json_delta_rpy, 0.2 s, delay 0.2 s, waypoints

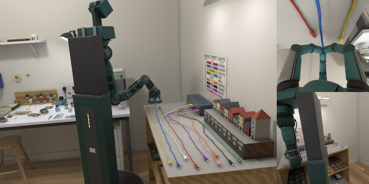R 353 -252 56, 56 20 -81, 9 95 29, 1, tips 0 -10 136, 10 6 136, -6 3 134. Base. Camera -1257 -938 572, 86 45 -24, 45 -89 -7

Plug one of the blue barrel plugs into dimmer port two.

{"arm": {"position": {"x": 26.5, "y": -53.5, "z": 10.1}, "rotation": {"roll": 0.0, "pitch": -0.9, "yaw": -25.0}, "grip": 0.00, "thumb": {"thumb_x": 0.0, "thumb_y": 10.0, "thumb_z": -7.0}, "index": {"index_x": -12.1, "index_y": -7.1, "index_z": -9.9}, "middle": {"middle_x": 10.0, "middle_y": -6.0, "middle_z": -7.0}}, "base": {"forward": 0.1, "left": 0.0, "turn_left": 0.0}}
